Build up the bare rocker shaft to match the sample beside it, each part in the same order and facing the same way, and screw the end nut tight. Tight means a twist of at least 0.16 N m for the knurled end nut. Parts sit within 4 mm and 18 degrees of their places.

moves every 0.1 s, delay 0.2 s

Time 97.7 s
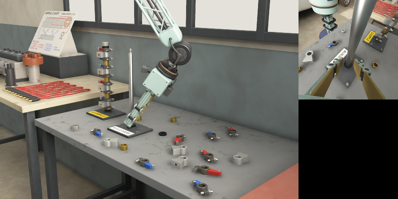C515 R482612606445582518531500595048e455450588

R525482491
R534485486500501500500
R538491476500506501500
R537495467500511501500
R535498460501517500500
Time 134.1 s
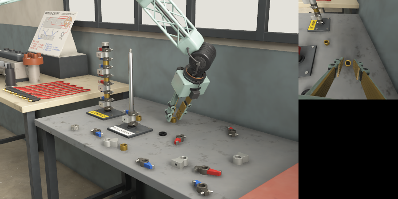C515 R526618631474582551589500546041e462468585

hold
hold
hold
R500500500500500500475
hold
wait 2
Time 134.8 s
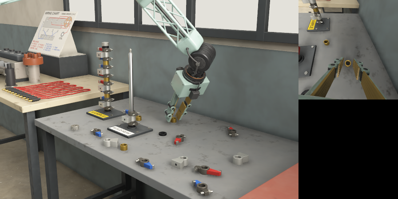C515 R526618631474582551589500546041e462468585

hold
hold
R500496500500500500490
R500490500500500500490
R500481500
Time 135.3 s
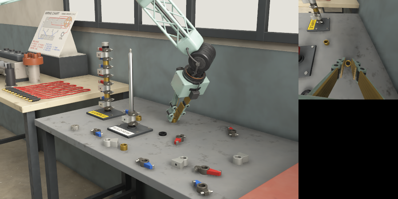C515 R525618631474582551589500546024e461468585

R500473500
R499464499
R498455498
R497449498
R495447497
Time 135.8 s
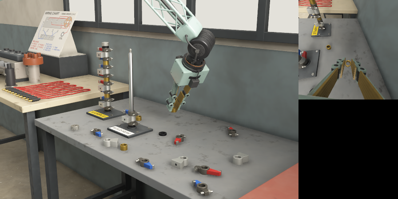C515 R525604631475582551589499545024e459458585

R493448497
R491448495
R490448494
R488448494
R487449493
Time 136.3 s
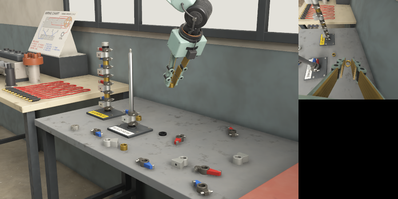C515 R522576628476583551589499545024e450436584

R485450491
R483451490
R480452489
R477454487
R474457484
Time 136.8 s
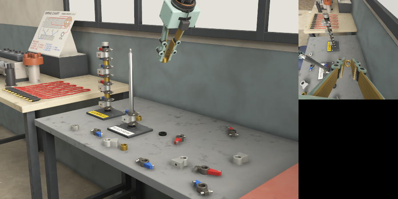C515 R514549624476583551589499545024e437415581

R469463482
R463469480
R461480478
R460492477
R466503479
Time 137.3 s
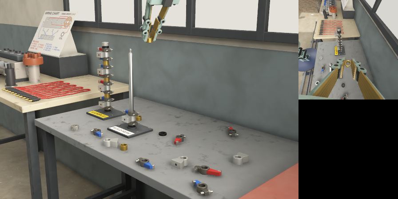C515 R497529614476582551590498544024e421395576

R473509484
R481511489
R489509493
R495505496
R498502499
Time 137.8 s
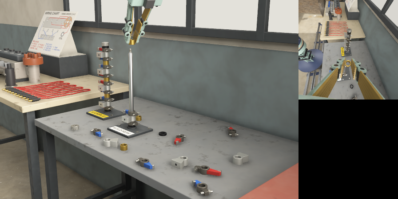C515 R481532605475582551589499545024e412388570

hold
hold
hold
R500504500
R500508500
R500511500
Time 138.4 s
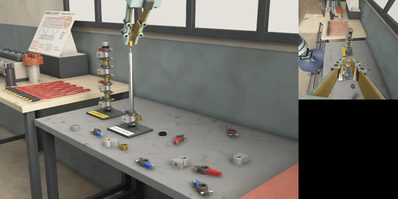C515 R481532605474582551589500546024e412388570

R500512500
R500513500
R500514500
R500517499
R500523500
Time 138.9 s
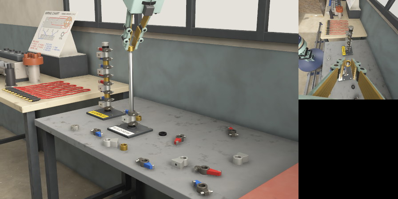C515 R481539605473582551589500546024e416391570

R500532500
R500539500
R500542500
R500543500
R500543500
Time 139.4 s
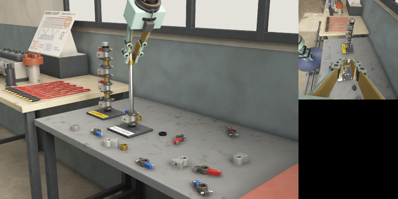C515 R481555605473581551589501546024e425401569

R500544500
R500544500
R500543500
R500541500
R500540500
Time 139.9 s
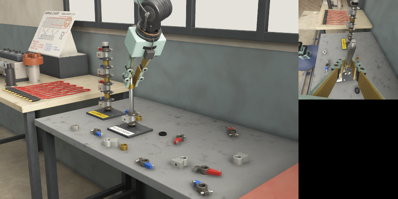C515 R481579605473581551589501546024e437416568

R500532500
R500524500
R500514500
R500508500
R500502500
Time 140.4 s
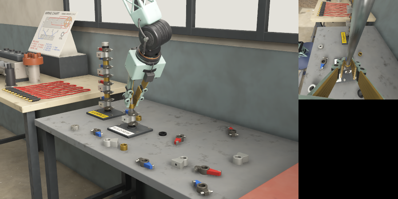C515 R481597605473582551589500546024e444426567

hold
hold
R500501500500500500517
hold
hold
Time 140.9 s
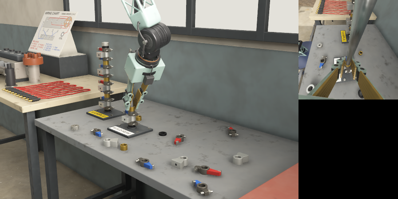C515 R481598605474582551589500546024e444426568

hold
hold
hold
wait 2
R501493498
R502487496
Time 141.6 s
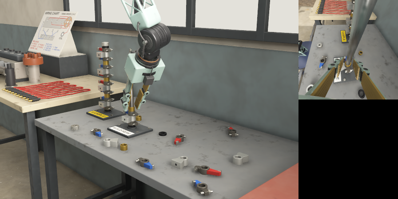C515 R481598605474582551589500546042e444427568

R504482492
R507482487500500500504
R512482476
R514483466
R506480462501498501500
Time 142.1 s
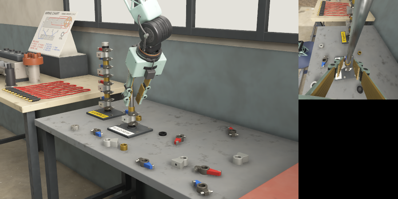C515 R483590600475582551589500545044e440422564

R491475465501496501500
R473475475500495500500
R459481487499494500500
R454500494499494501500
R456521497499493502500
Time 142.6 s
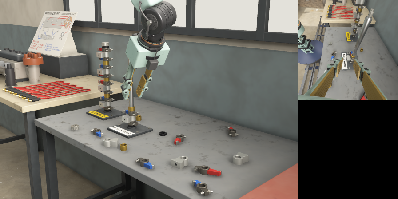C515 R481579584473582551587499549046e435416555

R463538500500493502500
R469544503500493502500
R475545505499494501500
R480542508499495501500
R484534509499496500500
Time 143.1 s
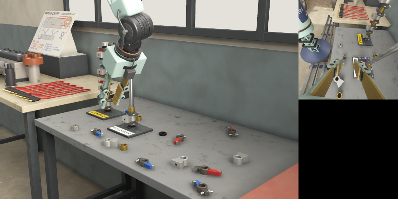C515 R460591583467582548581499558046e435417553

R488527509
R492516507
R496509504
R498504502
R499502500499500500500
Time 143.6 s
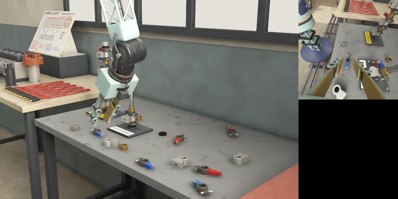C515 R452608587464581545578499563046e443428556

R500500500
hold
R500501501
R498505502
R496509505
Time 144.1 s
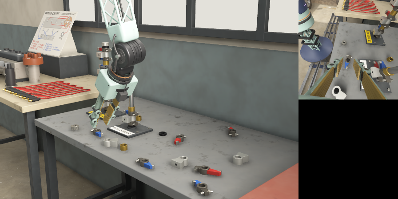C515 R451609588464582545578500563046e443428556

R493516509
R491520511
R493517509
R496510505
R498504502
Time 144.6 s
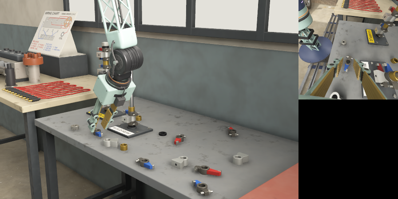C515 R448617592464582545578500563046e447434559

hold
hold
R500500500
R500500500500501500475
hold
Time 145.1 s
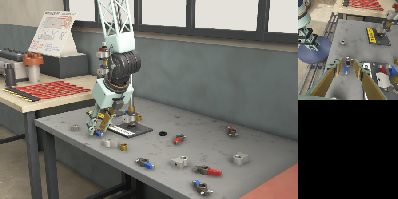C515 R447618593464582545578500563046e447435559

hold
hold
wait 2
R500499500500500500490
R500494500
R500486500
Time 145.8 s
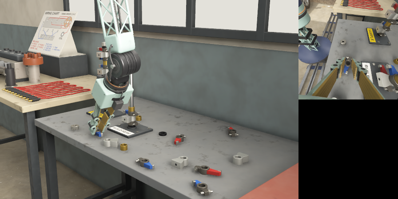C515 R447618593464582545579500562028e447435559

R500475499500499500500
R501466498500497500500
R503459494500491501500
R505456491500483501500
R506462488500477502500
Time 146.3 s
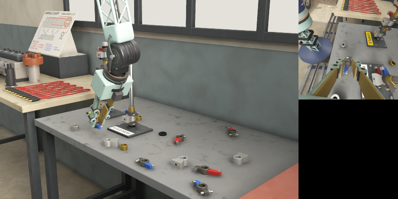C515 R448606592464583544577499564028e440422561

R507470485500474502500
R509476482500473502500
R510479479499473502500
R511482478499473502500
R511484477499473501500
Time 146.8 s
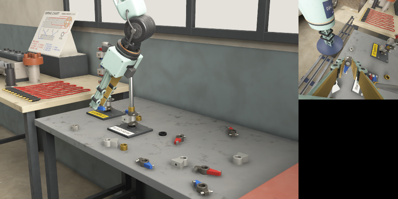C515 R451589585451582528547498588028e437416567

R511485476498473501500
R512485476498473500500
R513485476498473500500
R512484476498473500500
R513483477498472500500
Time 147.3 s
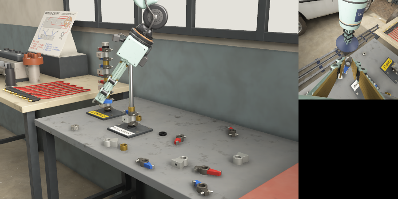C515 R458579571443582499496498600028e436414575

R512481478498472500500
R511479481498473500500
R509475485498473500500
R505472493498473500500
R501471501498473500500
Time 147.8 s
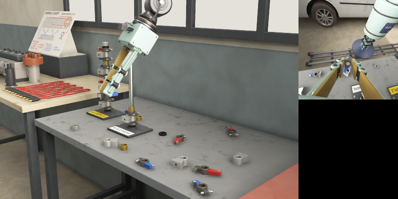C515 R463570560449582475453499588028e432408581

R498471509498473500500
R497473515499473500500
R495475518499474501500
R494476520499474501500
R494478521500475501500
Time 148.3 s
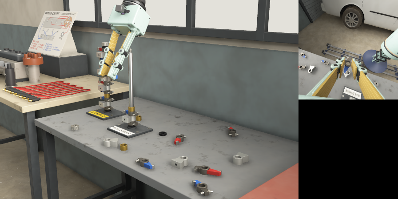C515 R463554562471582451414500551028e414390596

R494478522500475500500
R495480522500475500500
R495480523501475501500
R496481524501476501500
R497481524501476501500
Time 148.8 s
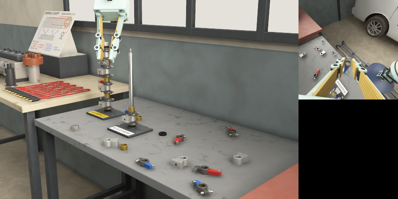C515 R460543572495582442400501509028e398378604

R499482525501475501500
R501482526501475500500
R505483526501475500500
R508485526501474500500
R513488525501474500500
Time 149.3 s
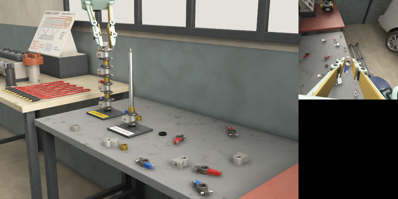C515 R460532588525582448410500457028e375365608

R518490524501475500500
R526495524501477500500
R531501524501479500500
R530507520501486499500
R525510513501494499500
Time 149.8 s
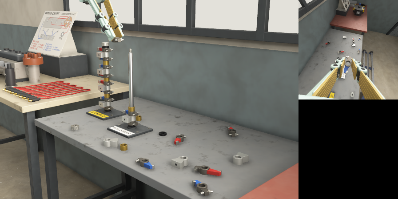C515 R467527600543582462435499424028e368362606

R517509508501498499500
R511507504
R504503501
R502501500
hold
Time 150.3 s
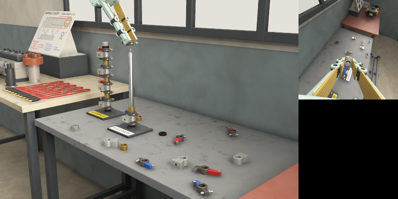C515 R479532607547582468445499416028e376366609

hold
R499504500
R499509500
R499512500500499499500
R499512500
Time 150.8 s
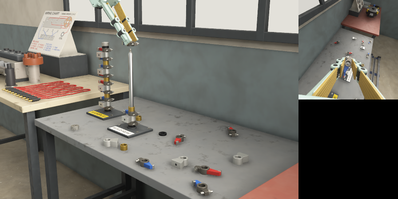C515 R479533607547582469445500416028e376366609

R500512501
R501515501
R500521500
R500526500
R500536500
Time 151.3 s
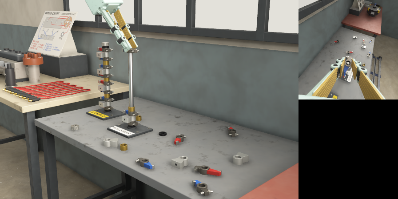C515 R479540607548582469446500416028e382370611

R500542500
R500546500
R500546500
R500546500
R500546500
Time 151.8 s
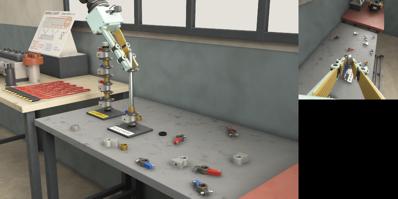C515 R479560607548582469446500416028e397381617

R500545500
R501543500
R500535500
R500527500
R500517500
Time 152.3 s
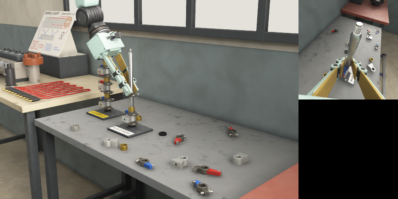C515 R479587607549581469446500416028e419403626

R500509500
hold
R500501500
hold
hold
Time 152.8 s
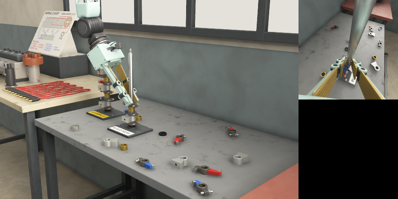C515 R479593607549582469446500416028e422407627

R500501500500500500525
hold
hold
hold
hold
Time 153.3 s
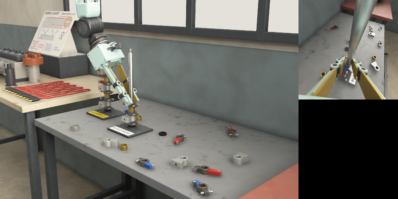C515 R479593607549582469446500416044e422408627

hold
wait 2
R499494500
R499488500
R498481501
R498477502500500500515
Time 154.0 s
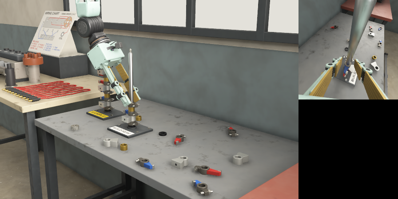C515 R479592607549582469446500416053e422407627

R497468502
R497460502
R496452502
R496448503500501501500
R496445503
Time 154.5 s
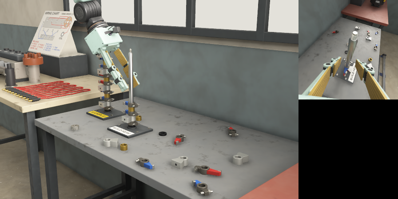C515 R477572608549582469446501416068e406389622

R496445503500502501500
R496445503499503500500
R498446502499503500500
R505452495
R516462486500502500500
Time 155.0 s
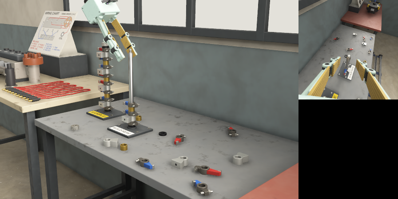C515 R475545610548582468444501417068e386373615

R528486476500503500500
R537508469499503500500
R541522467499502500500
R538526468499502499500
R536527469499502498500
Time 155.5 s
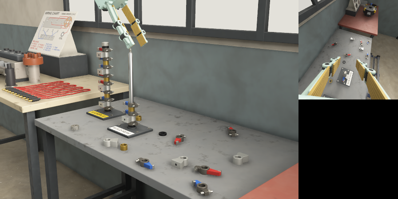C515 R490537597545583467440500420068e386371605

R537529469
R537529468499501498500
R536529469499502498500
R536530470500502498500
R536531470500501498500
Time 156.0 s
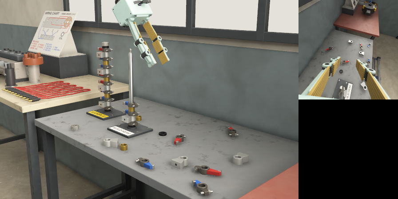C515 R507551582544583465438499422068e403382600

R536531469499501498500
R536531470499502498500
R535531470
R535532470500501498500
R535533471500501498500
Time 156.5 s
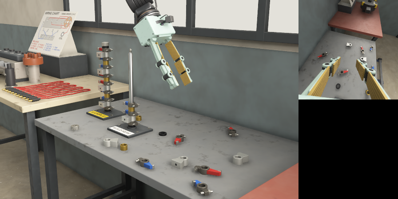C515 R528569564542583463434499424068e426402590

R535533471499501498500
R535533471499501498500
R535533470499502498500
R534534470
R534534471500501497500
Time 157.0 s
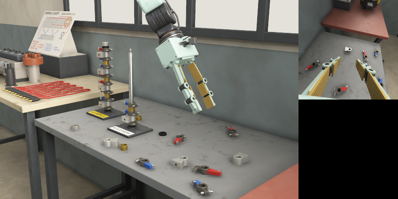C515 R547587549540583461432499427068e442423581

R532533473
R530532475
R524527479499500498500
R519522484
R512515490
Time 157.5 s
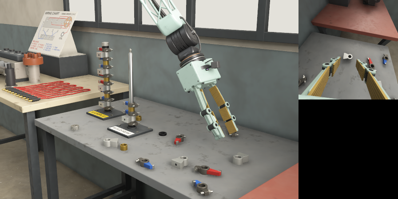C515 R563604535539583461430499429068e453444572

R507511493
R503505497
R502501499
hold
hold
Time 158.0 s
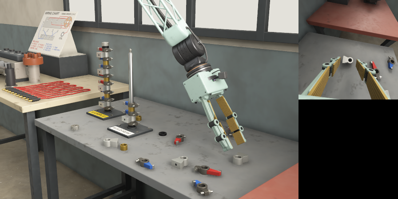C515 R566609532541582460430500428068e455450571

R502505498
R505510496
R508518492
R510521490
R509518492
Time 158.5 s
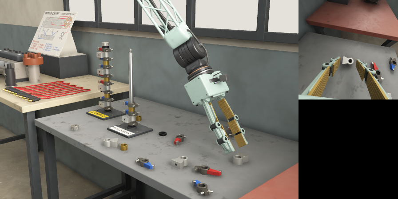C515 R568613530540582460430500428068e457454569

R506510495
R503503498
R501501499
hold
hold
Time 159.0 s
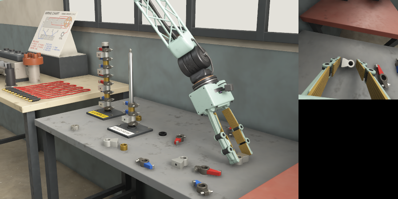C515 R571619528541582460430500428068e459460568

R500500500500500499475
hold
hold
hold
hold
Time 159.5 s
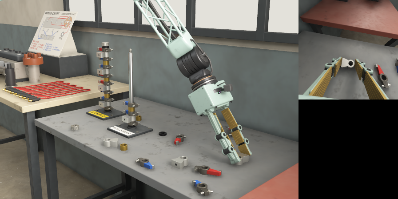C515 R571618528541582460430500428052e459460568

hold
R500499500500500500490
R500493500
R500485500
R499475501
R498468502500501501500
R494459505500508501500
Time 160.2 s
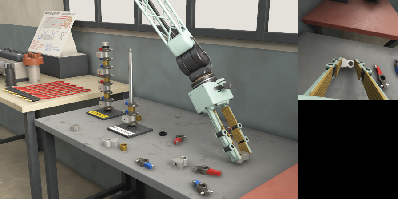C515 R571614528542582460430501428052e457455568

R489453508500515501500
R486456511500521501500
R485463512499525502500
R484470513499527502500
R482471515499527502500
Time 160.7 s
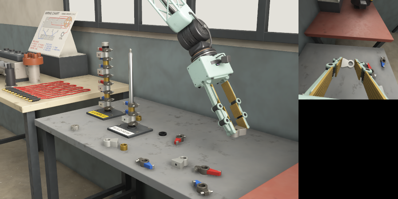C515 R567594531535582454419502442052e453443573

R480472516499527502500
R480474517499527502500
R479475518499527502500
R478476518499527502500
R477477519499527502500
